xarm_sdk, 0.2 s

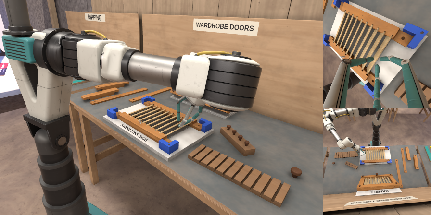R 412 -327 85, 12 44 -89, -20 -87 -45, 21, tips 0 -18 200, 14 9 200, -14 8 199. Base. Camera -351 -692 549, 77 47 -42, 53 -85 0
arm.set_servo_cartesian([412.0, -327.0, 85.3, -153.2, -0.7, -13.5])
arm.set_gripper_position(103)
arm.move_thumb(0.0, -17.5, 199.6)
arm.move_index(14.5, 8.8, 199.7)
arm.move_middle(-14.3, 8.4, 199.2)
base.move(0.0, 0.0, 0.0)

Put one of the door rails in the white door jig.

arm.set_servo_cartesian([414.1, -332.5, 105.2, -173.2, 0.3, -14.5])
arm.move_thumb(0.0, -17.4, 199.6)
arm.move_index(14.7, 8.9, 199.7)
arm.move_middle(-14.9, 8.4, 199.1)
base.move(-0.1, -0.1, 0.0)
